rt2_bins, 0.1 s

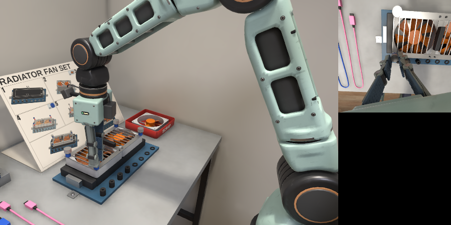R 508 97 105, 0 0 -100, 47 -88 0, 19. Base. Camera 54 441 505, 51 -75 -42, -80 -59 9

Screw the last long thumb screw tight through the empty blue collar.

0 128 128 128 128 128 123 232 128 128 128
